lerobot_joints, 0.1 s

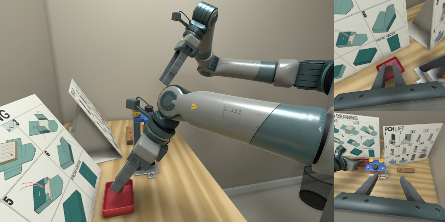R joints 91 53 -61 110 -108 103 57, 664 -344 299, 51 -7 -86, -13 -99 0, 80. L joints 82 -3 -83 55 59 -64 -142, 841 -131 59, 51 -21 -84, -38 -92 0, 22. Torso joints 620. Base. Camera 836 242 358, -29 -92 -28, -96 29 4
{"right_j1.pos": 91.3, "right_j2.pos": 52.6, "right_j3.pos": -60.5, "right_j4.pos": 109.5, "right_j5.pos": -107.7, "right_j6.pos": 103.5, "right_j7.pos": 56.6, "right_grip.pos": 62, "left_j1.pos": 81.7, "left_j2.pos": -2.5, "left_j3.pos": -82.8, "left_j4.pos": 54.7, "left_j5.pos": 58.7, "left_j6.pos": -64.1, "left_j7.pos": -141.6, "left_grip.pos": 17, "t1.pos": 620.5, "forward.pos": 0.0, "left.pos": 0.0, "turn_left.pos": 0.0}

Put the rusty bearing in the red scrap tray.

{"right_j1.pos": 91.4, "right_j2.pos": 52.6, "right_j3.pos": -60.5, "right_j4.pos": 109.5, "right_j5.pos": -107.6, "right_j6.pos": 103.5, "right_j7.pos": 56.6, "right_grip.pos": 62, "left_j1.pos": 80.3, "left_j2.pos": -3.1, "left_j3.pos": -83.2, "left_j4.pos": 53.2, "left_j5.pos": 57.7, "left_j6.pos": -62.4, "left_j7.pos": -141.9, "left_grip.pos": 0, "t1.pos": 620.5, "forward.pos": 0.0, "left.pos": 0.0, "turn_left.pos": 0.0}
